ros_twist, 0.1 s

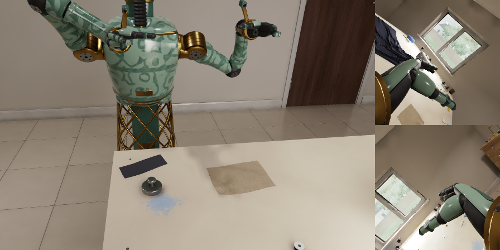R 423 -8 359, 67 73 12, 73 -68 5, 61, tips 13 -11 103, 13 89 104, 5 36 63. L 289 330 354, 79 -60 12, -60 -80 2, 81, tips 13 10 103, 18 -89 104, 3 -89 105. Camera 1127 -3 505, -87 14 -47, 15 99 2

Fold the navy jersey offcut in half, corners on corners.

right_twist: {linear: {x: 0.002, y: 0.000, z: -0.073}, angular: {x: 0.00, y: 0.00, z: 0.00}}
right_gripper: {position: 0.061}
right_thumb: {thumb_x: 0.000, thumb_y: 0.000, thumb_z: 0.000}
right_index: {index_x: 0.000, index_y: 0.000, index_z: 0.000}
right_middle: {middle_x: 0.000, middle_y: 0.000, middle_z: 0.000}
left_twist: {linear: {x: 0.000, y: -0.010, z: -0.078}, angular: {x: 0.00, y: 0.00, z: 0.00}}
left_gripper: {position: 0.081}
left_thumb: {thumb_x: 0.000, thumb_y: 0.000, thumb_z: 0.000}
left_index: {index_x: 0.000, index_y: 0.000, index_z: 0.000}
left_middle: {middle_x: 0.000, middle_y: 0.000, middle_z: 0.000}
